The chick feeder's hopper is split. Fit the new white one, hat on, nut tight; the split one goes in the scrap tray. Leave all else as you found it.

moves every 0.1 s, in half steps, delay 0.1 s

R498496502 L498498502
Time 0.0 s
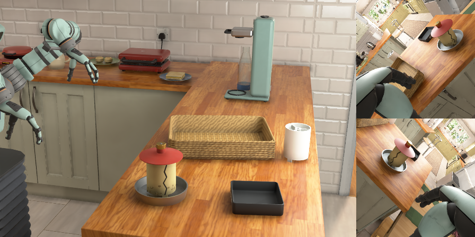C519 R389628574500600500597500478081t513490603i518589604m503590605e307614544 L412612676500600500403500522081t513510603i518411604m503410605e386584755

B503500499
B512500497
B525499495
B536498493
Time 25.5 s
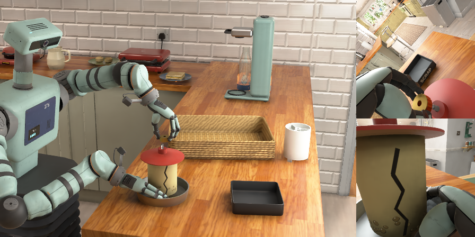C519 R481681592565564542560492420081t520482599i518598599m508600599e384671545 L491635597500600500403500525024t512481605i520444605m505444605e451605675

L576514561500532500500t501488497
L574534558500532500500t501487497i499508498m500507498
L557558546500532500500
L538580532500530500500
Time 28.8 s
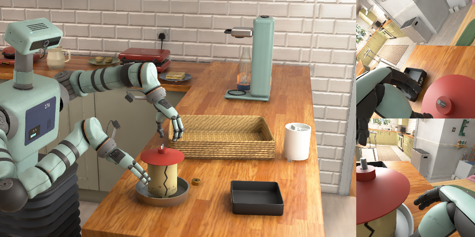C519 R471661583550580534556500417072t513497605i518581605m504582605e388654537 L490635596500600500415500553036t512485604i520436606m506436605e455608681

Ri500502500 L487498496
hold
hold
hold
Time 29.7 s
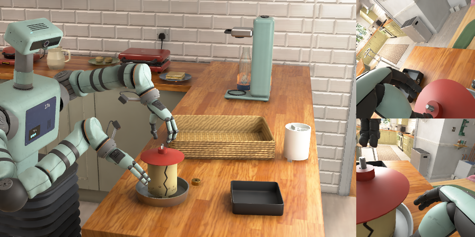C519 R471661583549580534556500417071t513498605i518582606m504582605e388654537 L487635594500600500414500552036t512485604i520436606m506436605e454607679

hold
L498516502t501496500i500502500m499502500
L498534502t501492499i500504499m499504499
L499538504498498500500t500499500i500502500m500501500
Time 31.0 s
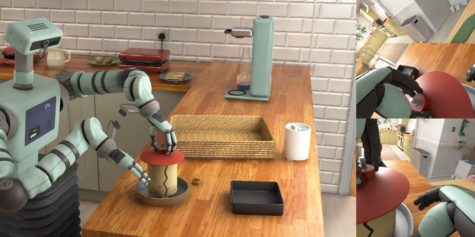C519 R471661583549580534556500417071t513498605i518582606m504582605e388654537 L487645594500600500414500551030t513483604i520440606m506439605e456612680

L499498504t500501500i500506500m500505500
Li500506500m500505500
Li500501500m500506500
Lm500506500
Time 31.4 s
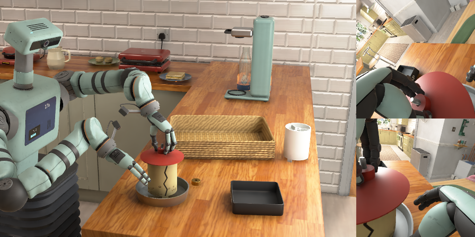C519 R471661583549580534556500417071t513498605i518582606m504582605e388654537 L488645594500600499414501551024t513482605i521446606m506445606e456612680

Lt500493499i499505499m500502499
Lt501488498i499508498m499504498
Lt501484496i498510497m499506496
L497496505m499507497
L499492504i498511496
L499486504
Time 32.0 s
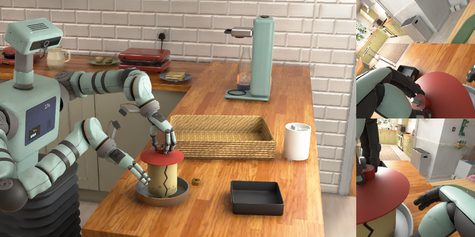C519 R471662583549580534556500417071t513498605i518582606m504582605e388654537 L487645594500600499414501551020t513480604i520447606m505446605e456612680

L497476505i499510497
L497460505t500487497i499509497m500506498
L497448505t501486497
L495444507i498510497m500507498
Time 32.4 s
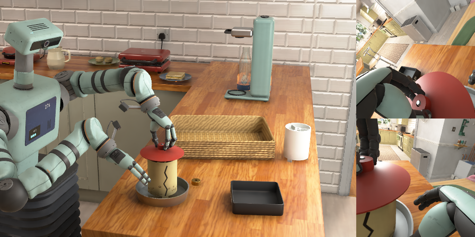C519 R471662583549580534556500417071t513498605i518582606m504582605e388654537 L488640594500600500414500551020t513480604i521448606m505446605e455610680

L495444515500502500500
L486454545500508500500m500507497
R499492504 L480462577500512500500
R506468501 L477468594500514500500
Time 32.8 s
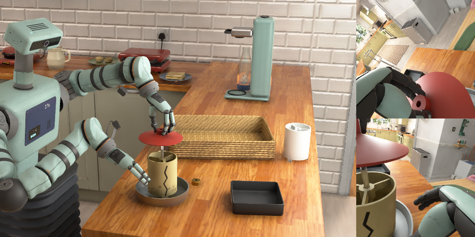C519 R470662582549580534556500417071t513498605i518582606m504582605e388654537 L486629598500600499415500553020t512481605i521449606m505447605e455604683

R514444497 L473472596500514502500
R517436495500500498500 L473476596500514502500
R522436496 L473476595502516502500
R530442509 L473474595502516502500
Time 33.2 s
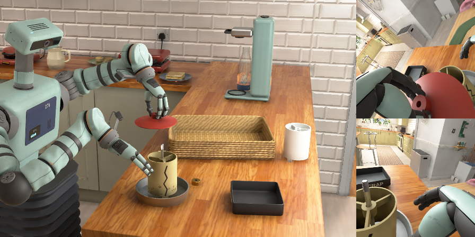C519 R473652582550580534556500417071t513498605i518582606m504582605e391648537 L481623619501600499422501562020t512481605i521449606m506447605e460602705

R534454520 L474476588500514502500
R522474518 L484484556
R506490509 L494494521502502502500
hold
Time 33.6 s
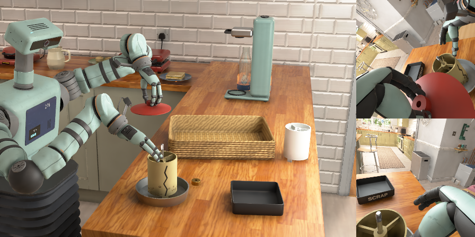C519 R480643584550580534556500417071t513498605i518582606m504582605e398642541 L477619636500600499428501569020t512481605i521449606m506447605e459602722

Lt503484496i498508497m499506498
hold
hold
R513498514500502500500
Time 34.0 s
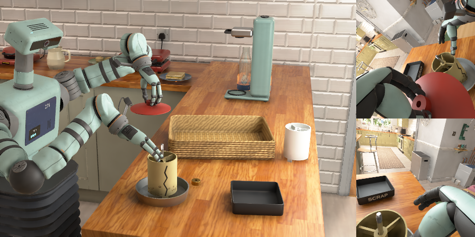C519 R480643584550580534556500417071t513498605i518582606m504582605e398642541 L476619635500600500428500569020t513481605i521449606m505447605e459601722

R529502523500506500500
R535508526500510500500
R533514526500510500500
R522522518500506500500
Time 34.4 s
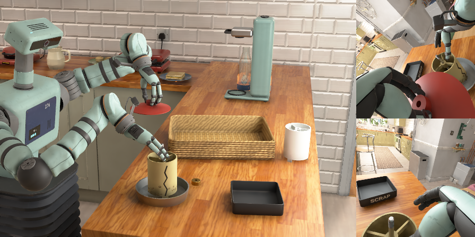C519 R485644588551580532552500415071t513498605i518582606m504582605e404642546 L476619636500600500428500569020t513481605i521448606m505447605e459601722

R505526507
R498526502
R496524501
R496516501
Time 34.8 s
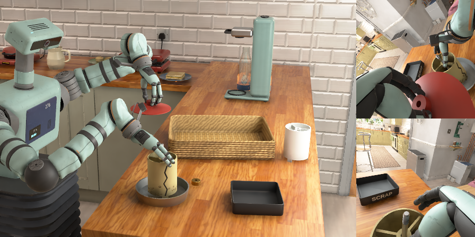C519 R489650590552580530550500413071t513498605i518582606m504582605e406646549 L476619636500600500428500569020t513481605i521448606m505447605e459601722

R498508502
hold
hold
Rt500502500i500498500m500497500
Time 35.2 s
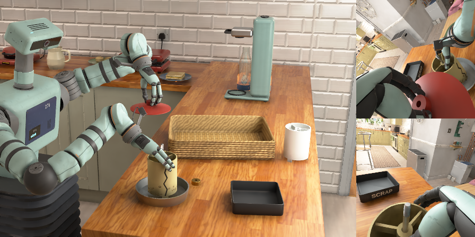C519 R489653590552580530550500414071t513498605i518582606m504582605e405647549 L477619636500600500428500569020t513481605i521448606m505447605e459601722

Rt500504500i500496500m500495500
Ri500496500m500495500
Rt500503500i500496500m500495500
Rt500503500i500496500m500495500
Rt500503500i500496500m500495500
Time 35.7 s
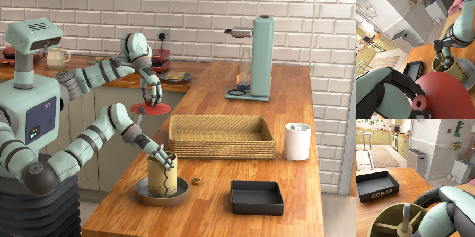C519 R489653590552580530550500414062t513502605i518577606m504576605e405647549 L476619636500600500428500569020t513481605i521448606m505447605e459601722

Rt500503500i500496500m500495500
Rt500503500i500496500m500495500
Rt500503500i500496500m500495500
Rt500498500i500496500m500501500
Rt500499500i500500499m500499500
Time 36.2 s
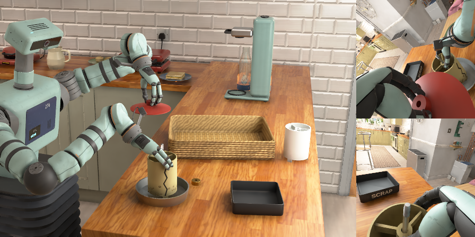C519 R489653590552580530550500414054t513504605i518571606m504570605e405647549 L476619636500600500428500569020t513481605i521448606m505447605e459601722

Rt500508500i500496500m500497500
Rt501517499i500491499m500494499 Lt501484496i498509497
Rt501522498i500487499m500492499
Rt501520498
R496490501t501521497i499485498m500490498
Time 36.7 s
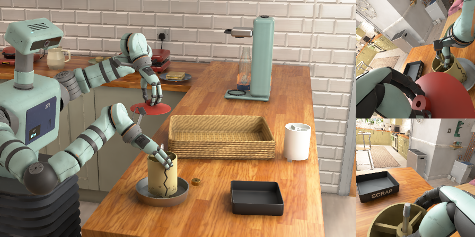C519 R489653590552580530550500414051t513506605i518570605m504570605e405647549 L476619636500600500428500569020t512480605i521449606m505447605e459601722

R496480501
R498468500
R498458500
R496446501
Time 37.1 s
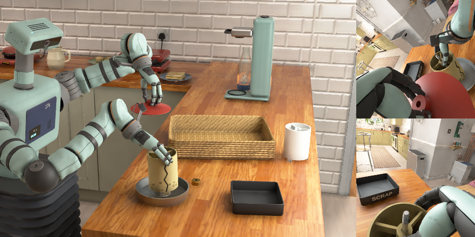C519 R489649590552580530550500414050t513506604i518569605m503569605e406645549 L477619636500600500428500569020t512480605i521449606m505447605e459601722

R496438503
R496428503
R496418501
R498412500
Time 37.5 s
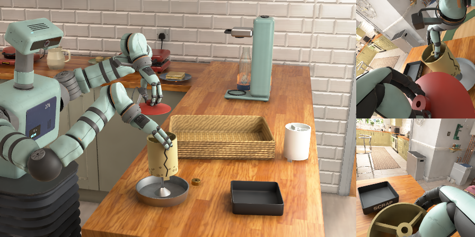C519 R489635590552580530550500414050t512506604i518569605m503569605e408637550 L477619636500600500428500569020t512480605i521449606m505447605e459601722

R498410500
R496412501
R496418501
R496434501
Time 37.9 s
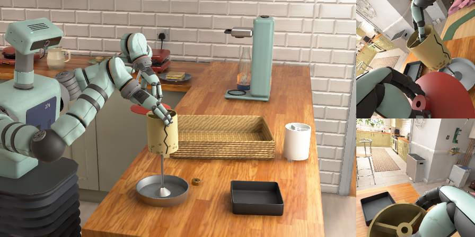C519 R489616590552580530550500414050t512506604i518569605m503569605e411625552 L477619636500600500428500569020t512480605i521449606m505447605e459601722

R496450501
R496470501
hold
hold
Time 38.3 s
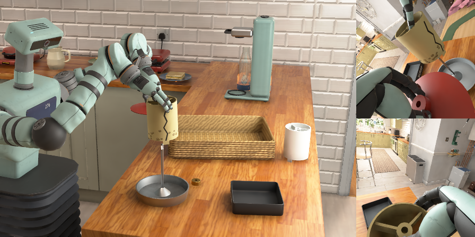C519 R489607590552580530550500414050t512506604i518569605m503569605e412617554 L476619636500600500428500569020t512480605i521449606m505447605e459601722

hold
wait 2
B503506505
B508517512
B513528520
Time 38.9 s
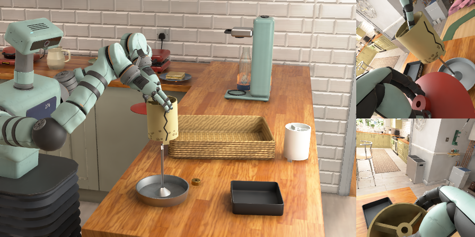C519 R489607590552580531551500414050t512506604i518569605m503569605e413617555 L477619636500600500427500569020t512480605i521449606m505447605e459601723

B518538528
B522547534
R502496510 B524553539
B525556541
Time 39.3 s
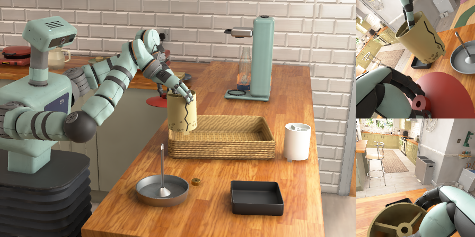C519 R507608616549580535558500418050t512506604i518569605m503569605e434617574 L491620660500600500422500563020t512480605i521449606m505447605e466602745

B525556541
B524554540
B522550537
B520543532
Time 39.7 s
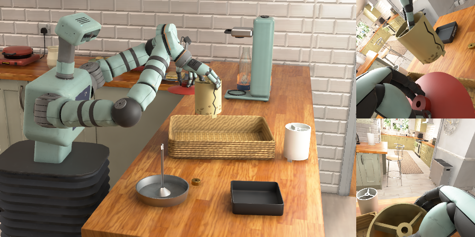C519 R529608656544580540567500426050t512506604i518569605m503569605e461617605 L508620699500600500415500552020t512480605i521449606m505447605e472601779

B516534525
B511523517
B506512509
hold
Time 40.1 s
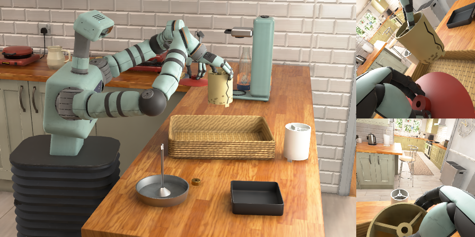C519 R540608683541580543573500431050t512506604i518569605m503569605e477617626 L516620723500600499411500546020t512480605i521449606m505447605e474601801

hold
hold
hold
hold
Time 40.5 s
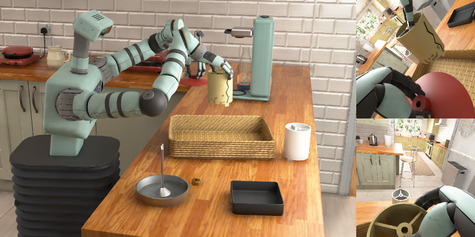C519 R540607683541580544573500432050t512506604i518569605m503569605e478617628 L515619723500600500411500545020t512480605i521449606m505447605e474601802

hold
Lt503484496
hold
hold
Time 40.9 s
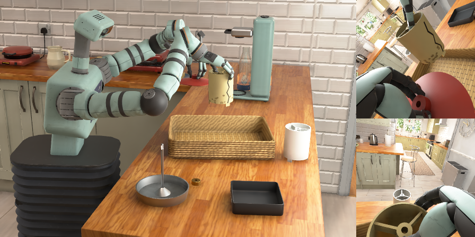C519 R541608685541580544573500432050t512506604i518569605m503569605e478617628 L516620725500600500411500545020t512480605i521449606m505447605e474601802

R497496494500502500500
R501502471500508500500
R506508442500516500500
R509510417500522502500
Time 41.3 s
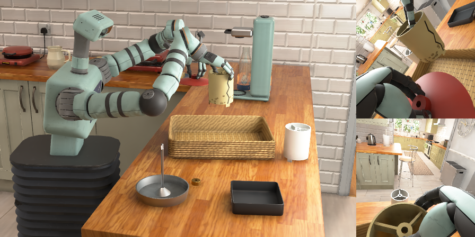C519 R541608683541580544572500431050t512506604i518569605m503569605e477617626 L516619724500600500411500545020t513480605i521448606m505447605e474601802

R511510402500526502500
R510512399498528500500e480518459
R510514399498526500500
R512514400498526502500
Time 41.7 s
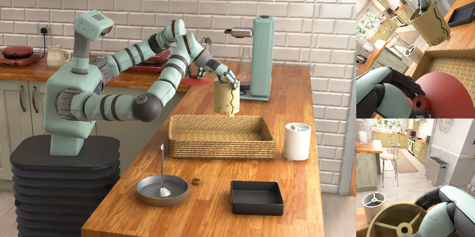C519 R544611661549580534557500418050t512506604i518569605m503569605e473619616 L516619724500600500411500545020t513481605i521448606m505447605e474601802

R512512402498528502500
R512512402500528500500
R512514402500528500500
R510512401498528500500
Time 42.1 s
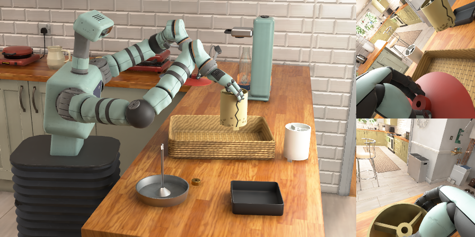C519 R548615638554581524539501408050t512506604i518569605m503569605e468621609 L516619724500600500411500545020t513481605i521448606m505447605e474601802

R510512401498528500500
R513512404498528500500
R512512402498528500500
R512512402498528500500
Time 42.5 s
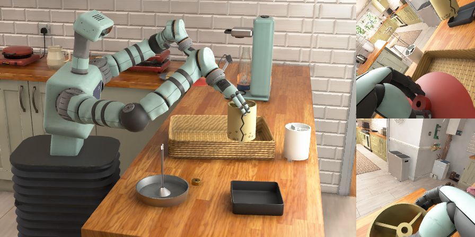C519 R551619618556581513521501402050t512506604i518569605m503569605e465622605 L516619724500600500411500545020t513481605i521448606m505447605e474601802

R513514404498528500500
R513514404500528500500
R514518408500528500500
R510542423498528500500
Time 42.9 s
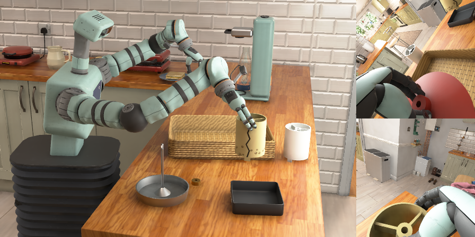C519 R555623592557582499498501400050t512506604i518569605m503569605e465622605 L516619724500600500411500545020t513481605i521448606m505447605e474601802

R508564442498528500500
R504570469498524500500
R499564494498516500500
R497538505498508500500
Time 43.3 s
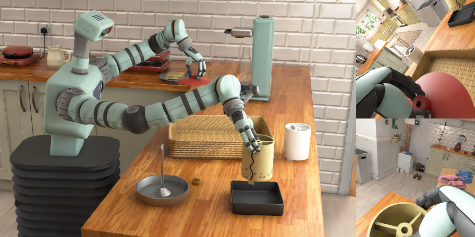C519 R557636578555583488478500403050t512506604i518569605m503569605e467625607 L516619724500600500411500545020t513481605i521448606m505447605e474601802

hold
hold
hold
R496496503
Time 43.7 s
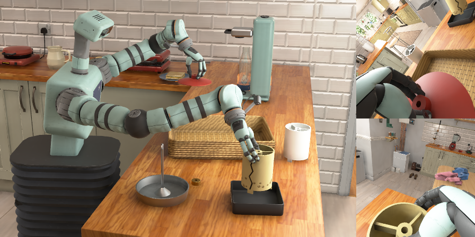C519 R557642578554583485474499403050t512506604i518569605m503569605e467628608 L516619724500600500411500545020t513481605i521448606m505447605e474601802

hold
R496504503
R495516505
R495528505
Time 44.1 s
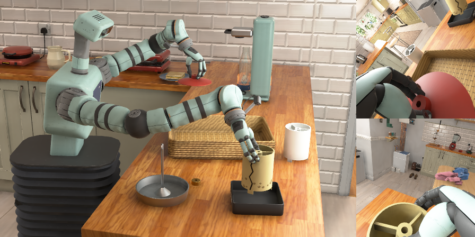C519 R557642578554583485474499403050t512506604i518569605m503569605e467629607 L516619724500600500411500545020t513481605i521448606m505447605e474601802

R497536505
R497534505
R496526503502500500500
R496516503
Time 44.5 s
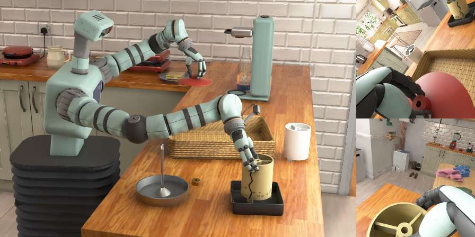C519 R557649578554583485474499403050t512506604i518569605m503569605e466633606 L516619724500600500411500545020t513481605i521448606m505447605e474601802

R494510503
R494504503
hold
Lt501484496m501506498
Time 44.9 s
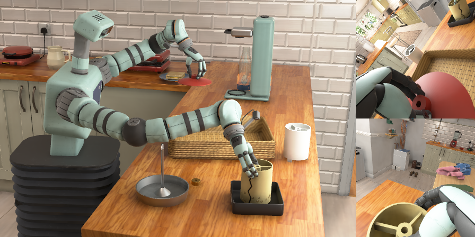C519 R557654578554583486474500403050t512506604i518569605m503569605e466635606 L516619724500600500411500545020t513481605i521448606m505447605e474601802

hold
hold
hold
hold
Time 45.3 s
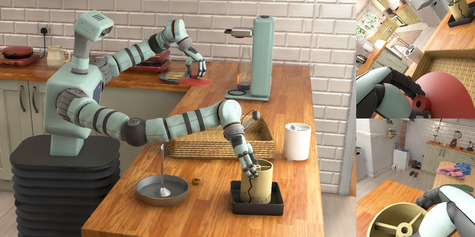C519 R557654578554583486474500403050t512506604i518569605m503569605e466635606 L516619724500600500411500545020t512480605i521449606m506446606e474601802

R495494505
hold
hold
hold
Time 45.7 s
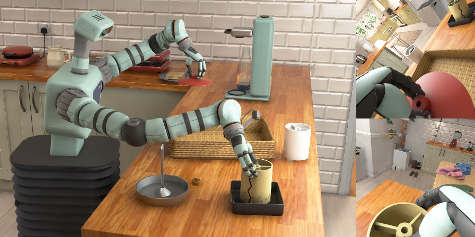C519 R557654579554583486474500403050t512506604i518569605m503569605e466635606 L516619724500600500411500545020t512480605i521449606m507446606e474601802

Rt501511500i500493500m500496500
Rt500499500i500499500m500499500
Ri500501500m500501500 Lt503484496m499506497
Rt500499500i500502500m500502500
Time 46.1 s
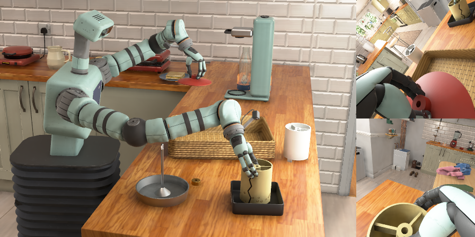C519 R557654579554583486474500403053t512504604i518570605m503569606e466635606 L516619724500600500411500545020t512480605i521449606m507446606e474601802

Rt500499500i500502500m500503500
Rt500498500i500503500m500503500
Rt500493500i500509500m500509500
Ri500510500m500509500
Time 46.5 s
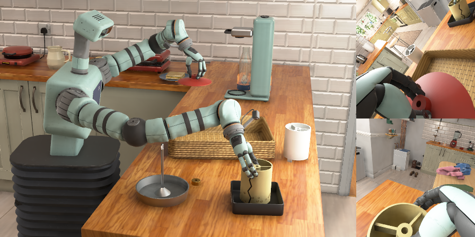C519 R557654579554583486474500403058t512502604i518573605m503573606e466635606 L516619724500600500411500545020t512480605i521449606m506447605e474601802

Ri500507500
hold
R496482503t501500500
R496454503e508474509
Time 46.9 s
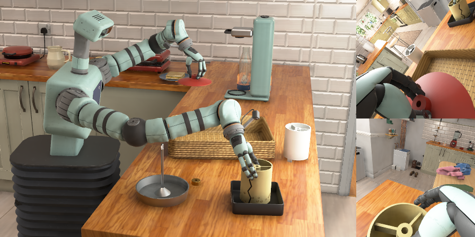C519 R557654579554583486474500403072t512496604i518582605m503581606e466635606 L516619724500600500411500545020t512480605i521449606m506447605e474601802

R496430503e510462512
R494418503e515458517
R496434503
R496466503
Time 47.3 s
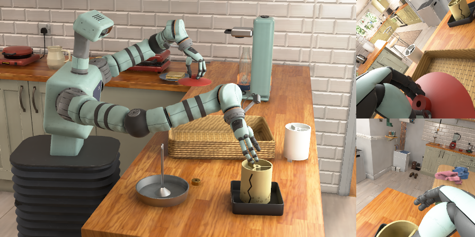C519 R557639579554583486474500403072t513497604i518582605m503581606e467628607 L516619724500600500411500545020t512480605i521449606m506447605e474601802

hold
hold
hold
hold
